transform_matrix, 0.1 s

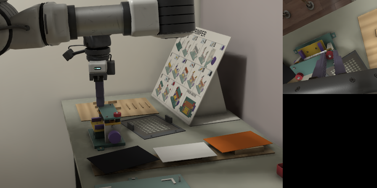R 453 323 818, 0 0 -100, 7 100 0, 18. Base. Camera 429 -958 1191, 11 96 -27, 99 -12 -3
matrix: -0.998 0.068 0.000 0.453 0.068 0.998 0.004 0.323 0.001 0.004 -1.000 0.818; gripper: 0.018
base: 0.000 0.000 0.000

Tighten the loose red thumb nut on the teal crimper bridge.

matrix: -0.815 0.579 -0.005 0.453 0.579 0.815 0.009 0.323 0.009 0.004 -1.000 0.819; gripper: 0.009
